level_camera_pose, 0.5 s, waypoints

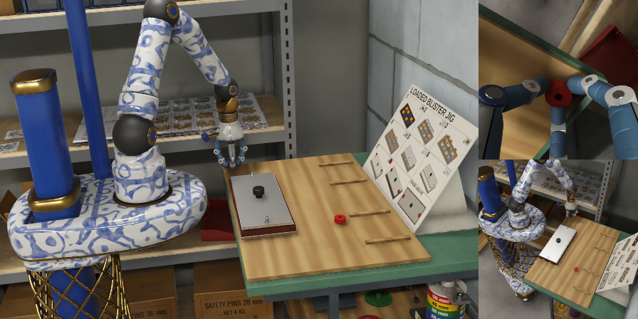R -71 736 1716, 0 100 -1, -11 1 99, 25, tips 0 -20 146, 17 10 147, -19 11 146. Base. Camera 766, -3 39 92, 100 6 0
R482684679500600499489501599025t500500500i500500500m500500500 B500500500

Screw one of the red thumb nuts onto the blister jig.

R483671675500600499484501599010t500503499i495497498m505497497
